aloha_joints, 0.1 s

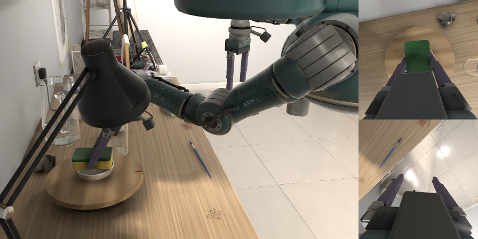R joints 83 46 -77 98 -94 98 -129, 361 -199 214, 0 0 -100, 0 -100 0, 80. L joints 46 -6 12 59 -29 -78 32, 515 275 110, 38 32 -87, 64 -77 0, 59. Torso joints 708. Camera -131 802 580, 53 -74 -41, -81 -58 0
[0.798, -0.101, 0.202, 1.036, -0.501, -1.368, 0.566, 0.74, 1.450, 0.803, -1.347, 1.713, -1.636, 1.717, -2.246, 1.00, 0.708]

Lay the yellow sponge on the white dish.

[0.791, -0.102, 0.202, 1.038, -0.499, -1.362, 0.566, 0.72, 1.450, 0.802, -1.347, 1.712, -1.635, 1.717, -2.246, 1.00, 0.708]
